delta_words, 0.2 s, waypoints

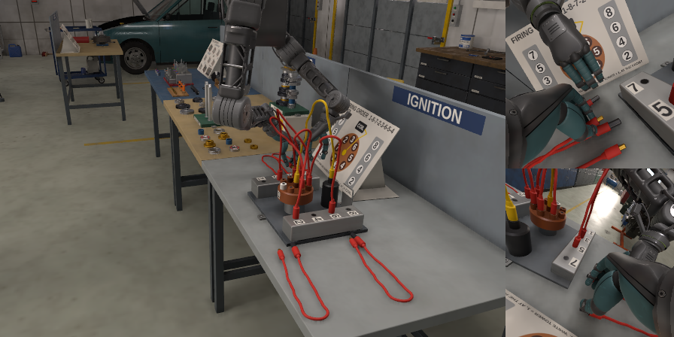R 260 601 1536, 14 99 -8, -95 11 -29, 29, tips 15 25 124, 21 69 125, 4 69 125, -12 69 122. L 159 640 1564, 4 99 -13, -96 0 -30, 10, tips 15 -36 124, 21 -61 125, 4 -61 125, -12 -57 122. Base. Camera 1500, 1 39 92, 100 -2 0

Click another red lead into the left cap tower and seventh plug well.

R left 11 down 20 away 41 tipaway 0t500500500i500500500m500500500r500500500 L left 24 up 2 near 6 cw 1 close 10t502480492i500513495m500507497r500500500 B500500500
